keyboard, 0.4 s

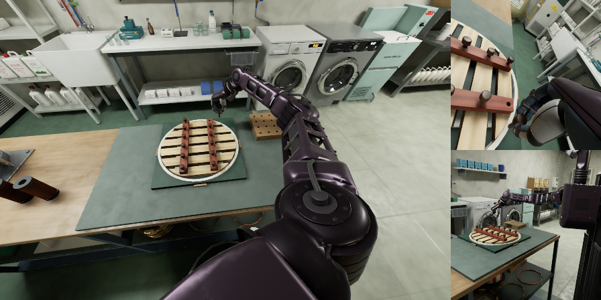R -30 442 585, 0 100 0, -90 0 43, 11, tips 13 27 104, 20 51 105, 5 51 105, -8 36 47, -18 35 43. Base. Head -38 52. Camera 570, 0 78 62, 100 0 0

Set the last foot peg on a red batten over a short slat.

> a43 f8 w8 q5 x11 thumb 0 2 0 index 0 -1 0 middle 0 -1 0
